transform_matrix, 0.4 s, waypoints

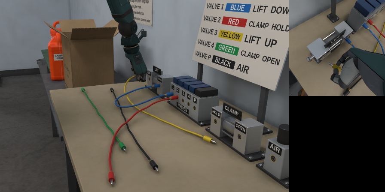R 593 287 63, 5 67 -74, 27 -72 -63, 1, tips 17 35 105, 19 57 107, 6 45 63. Base. Camera 187 -928 406, 32 89 -32, 94 -34 1
matrix: 0.960 0.274 0.054 0.593 0.168 -0.723 0.670 0.287 0.223 -0.634 -0.741 0.063; gripper: 0.001; thumb: 0.017 0.035 0.105; index: 0.019 0.057 0.107; middle: 0.006 0.045 0.063
base: 0.000 0.000 0.000

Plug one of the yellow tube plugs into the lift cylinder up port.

matrix: 0.985 -0.031 0.168 0.608 -0.133 -0.756 0.641 0.292 0.107 -0.654 -0.749 0.049; gripper: 0.000; thumb: 0.020 0.053 0.094; index: 0.023 0.039 0.095
